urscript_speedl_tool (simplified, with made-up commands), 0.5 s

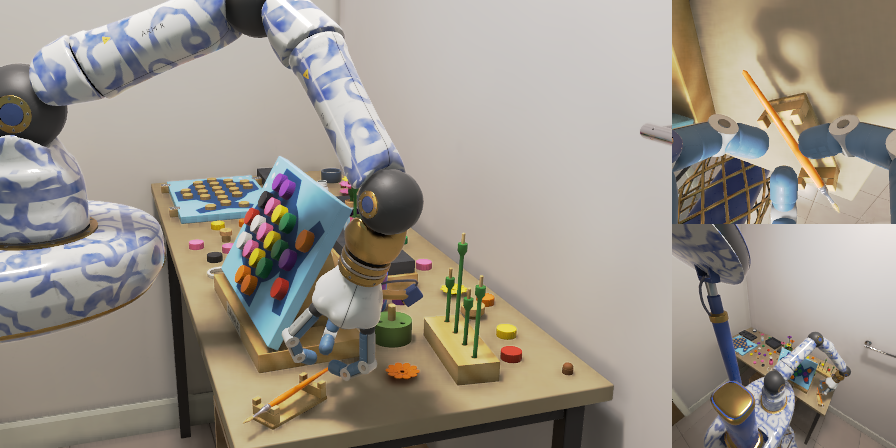R -22 477 920, -33 92 23, -14 19 -97, 22, tips 0 -19 133, 16 9 132, -16 9 132. Base. Camera 535, 0 30 95, 100 1 0

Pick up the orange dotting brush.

speedl(in_tool([-0.048, 0.049, 0.074, 0.00, 0.00, 0.00]), a=5)
rq_move(217)
set_thumb([0.000, 0.000, 0.000])
set_index([0.000, 0.000, 0.000])
set_middle([0.000, 0.000, 0.000])
set_base([0.000, 0.000, 0.000])
